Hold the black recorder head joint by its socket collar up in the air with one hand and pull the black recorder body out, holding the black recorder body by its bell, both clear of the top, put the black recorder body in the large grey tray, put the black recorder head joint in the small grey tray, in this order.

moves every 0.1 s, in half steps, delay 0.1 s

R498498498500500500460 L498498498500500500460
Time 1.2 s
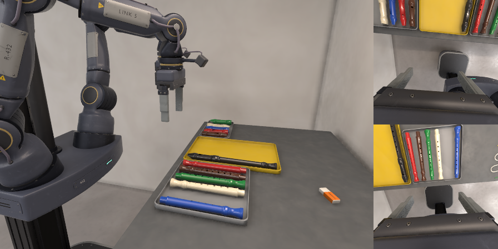C518 R487546408500600500471500404110e416469382 L478542488500600500471500404110e405467510

R504502494500504500460 L506508490500500498460
R516508488500512500460 L521520474498500494460
R531514479500522500500 L537536459498502492500
R543518473500530500500 L549548445496502490460
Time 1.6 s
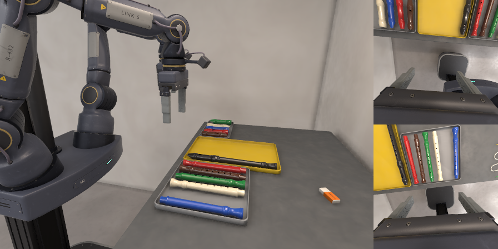C518 R490547407500600500465500406103e417470382 L481545484502600499471500404095e407467510

R549520469500534498460 L556556437496502488460
R549522469500532498460 L556554435494502486463
R549522467500534498500 L558556433494502484500
R549522467500534500500 L558556433494502484500
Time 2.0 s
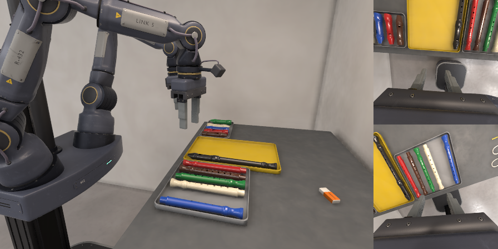C518 R501552400500600500444500417046e425475383 L494557471511599496469500405037e421466506

R549520467500534500500 L558554435496502486500
R549520469500534498500 L560554435496502486500
R549522469500534498500 L560554435494502486500
R547522467500532500500 L558554437494502486500
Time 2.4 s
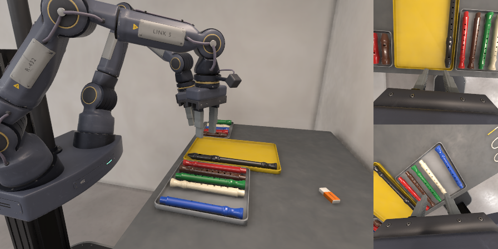C518 R512556394500600500425500434042e434481385 L507570458520598493468500405036e438469499

R549522469500532500500 L558556435494502486500
R549520469500532498500 L558554437496502486500
R541518475500528498500 L549544445496502488500
R526512481500520498500 L535530459496500490500
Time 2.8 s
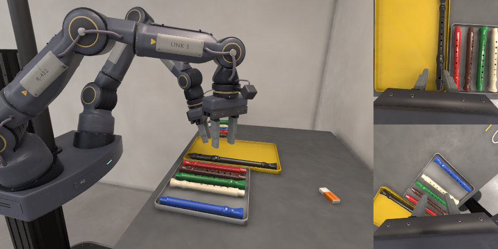C518 R523561387500600500411500454042e444491384 L519582445528595490466500406036e453474489

R514506488500512498500 L521516476498500492500
L508506490
R498498500500502500500 L500500498
R498498500
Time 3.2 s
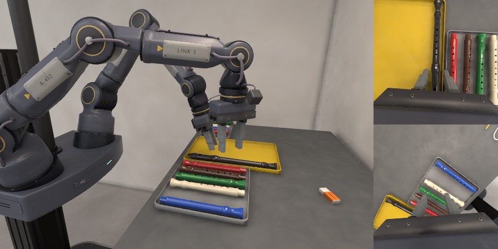C518 R526563385500600500408500461042e447496384 L523585440532594489466500406036e458477483

hold
hold
hold
R496498500
R494496500 L496496500
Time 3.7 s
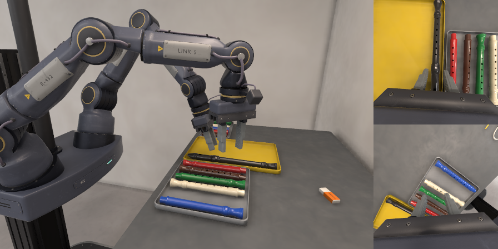C518 R526563385500600500408500461042e448496384 L523585440532594489466500406036e458477483

hold
hold
hold
L502514498
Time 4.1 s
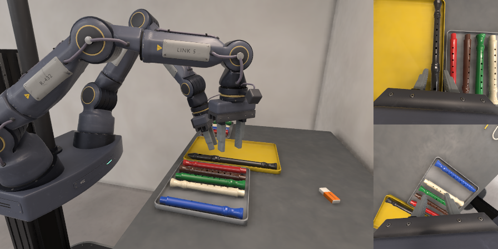C518 R526562385500600500408500461042e447495384 L523585440532594489466500406036e458477483

L508528496
L510536496
L510534498
L508528506
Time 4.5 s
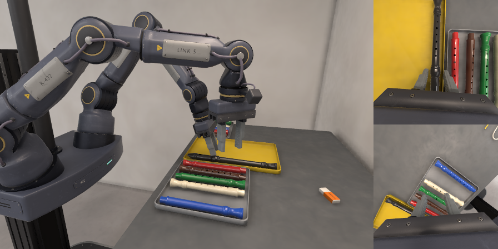C518 R526562385500600500408500461042e447495384 L524590440532594489466500406036e461480480

L506524514
L502524512
L498524504
L498516500
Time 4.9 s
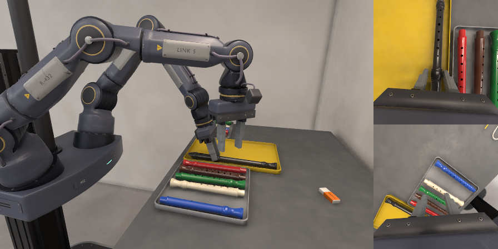C518 R526562385500600500408500461042e447495384 L526597442532594489466500406036e465483479

L498508500
L498504500
hold
hold
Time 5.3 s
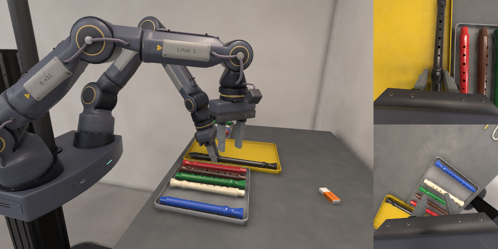C518 R526562385500600500408500461042e447495384 L526599442532594489466500406036e466484478

L498496498500500500464
hold
L498498500
hold
hold
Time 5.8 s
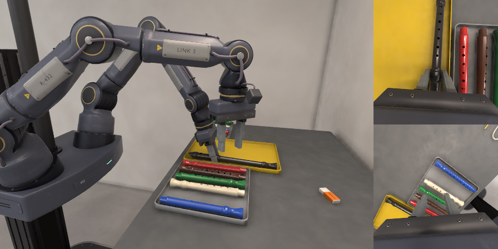C518 R526562385500600500408500461042e447495384 L526599441532594489466500406029e466484478

hold
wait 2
L498472500
L496446498
L490428492500510500500
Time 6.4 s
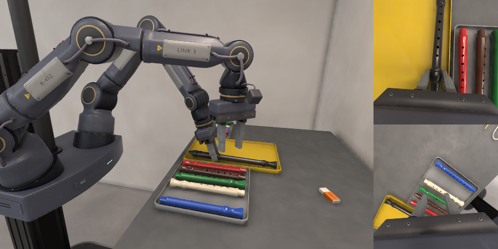C518 R526563385500600500408500461042e447495384 L526596442532594489466500406028e465483479

L480428488500522500500
L474442483500530500500
L470464481500536500500
L472480479500536500500
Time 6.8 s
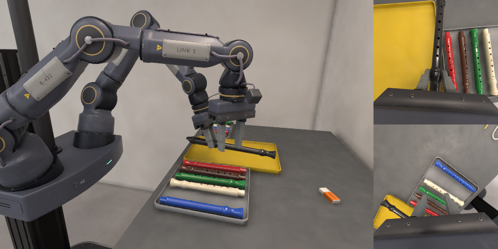C518 R526562385500600500408500461042e447495384 L523583439530594485454500411028e458478487

L472484479498536498500
L468486481498536500500
L468486481500536500500
L470486481500536500500
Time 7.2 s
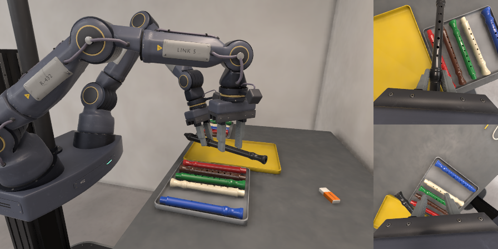C518 R526562385500600500408500461042e447495384 L516580435524594476429500429028e457477492

L470488481500534500500
L470488481500534500500
L470486481500534500500
L474488485500528500500
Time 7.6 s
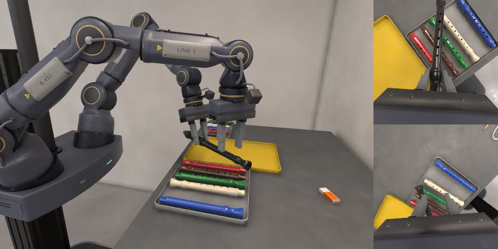C518 R526562385500600500408500461042e447495384 L510577431517594471413500450028e457478496

L482492490498518500500
L490496494498510500500
hold
hold
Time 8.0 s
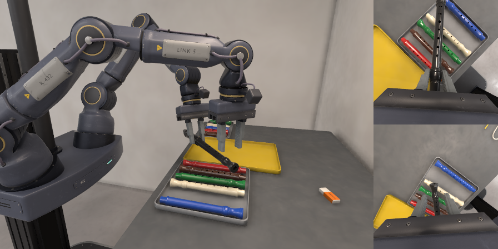C518 R526562385500600500408500461042e447495384 L507576429513594468408500461028e457479498

hold
R500520500
R500542502500498500500
R500552502
R500546500
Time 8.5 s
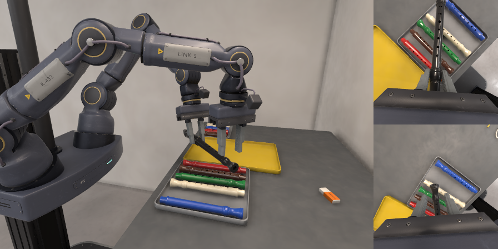C518 R526567385500600500408500461042e448497384 L507576429513594468408500461028e457479498

R498540500502500500500
R496534500
R498520500
hold
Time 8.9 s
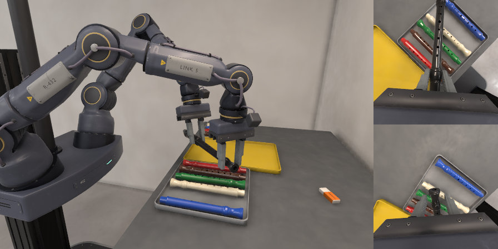C518 R526576386499600501408500461042e450499384 L507576429513594468408500461028e457479498

hold
R496498500500500498460
R496498500500500500460
R498498500500500500460
